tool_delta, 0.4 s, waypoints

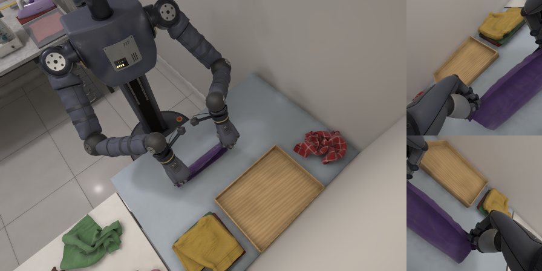R -154 916 321, -10 99 11, 70 15 -70, 0, tips 14 47 123, 22 49 125, 2 47 126, -12 47 122, -28 49 109. L 14 915 451, -8 99 12, -51 -15 85, 0, tips 14 -42 124, 22 -47 124, 3 -50 126, -12 -47 122, -28 -49 109. Base. Camera 1835, -7 88 48, 100 8 0

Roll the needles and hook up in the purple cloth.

R497542521515500500500t505530482i497480490m503490494r500500500l500500500 L494458521485500500500t506466481i496519490m502512493r500500500l500500500 B500500500
